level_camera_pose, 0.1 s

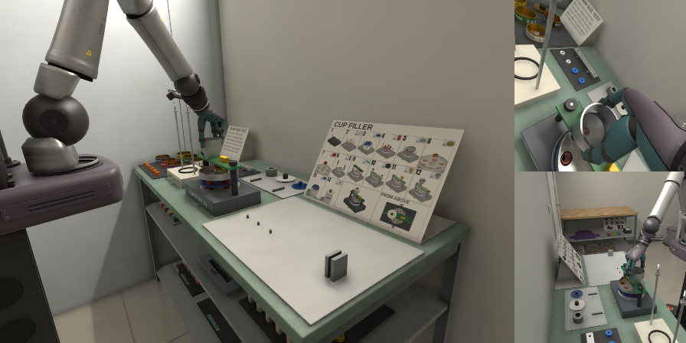R -180 173 1021, -3 100 2, 49 0 87, 76, tips 13 2 125, 24 96 127, 6 90 125, -10 43 56, -22 42 51. Base. Camera 382, -1 28 96, 100 5 0
R455543505497600502549500587076t500500500i500500500m500500500r500500500l500500500 B500500500

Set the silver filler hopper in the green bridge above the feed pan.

R455542505497600502549500587074t500499500i500502499m500501500l501499501
